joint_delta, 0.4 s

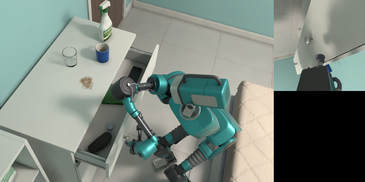R joints 150 5 -112 121 107 -105 28, 399 -55 167, 12 -67 -73, 97 -9 25, 40. Torso joints 229. Camera 709 462 1405, -32 -51 -80, -89 44 8

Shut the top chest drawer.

R475446396419443516411500
